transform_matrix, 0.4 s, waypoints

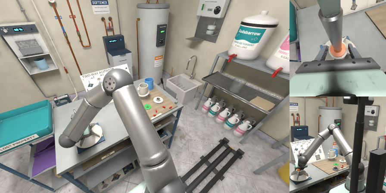R 573 199 112, 72 -20 -67, -27 -96 0, 68. Base. Camera 4 105 737, 64 -41 -65, -54 -84 0
matrix: 0.646 -0.268 0.715 0.573 -0.177 -0.963 -0.201 0.199 0.743 0.003 -0.670 0.112; gripper: 0.068
base: 0.000 0.000 0.000

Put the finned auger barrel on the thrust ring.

matrix: 0.644 -0.276 0.713 0.564 -0.183 -0.961 -0.207 0.200 0.743 0.003 -0.670 0.122
